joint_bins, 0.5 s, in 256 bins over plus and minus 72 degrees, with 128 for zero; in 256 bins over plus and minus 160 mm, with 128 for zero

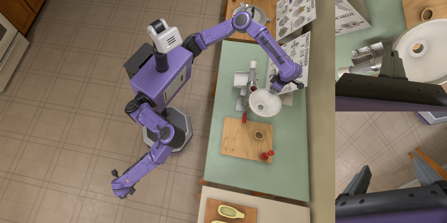R joints 121 0 -73 120 -132 72 50, 248 -568 168, 0 0 -100, 0 100 0, 94. L joints 136 39 38 79 -24 -97 -132, 575 317 293, 1 0 -100, -3 -100 -1, 3. Torso joints 828. Base. Camera 486 -447 1378, -27 27 -93, 79 61 -5

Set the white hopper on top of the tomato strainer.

128 128 128 128 128 128 128 255 147 152 126 142 126 106 113 0 128 128 128 128
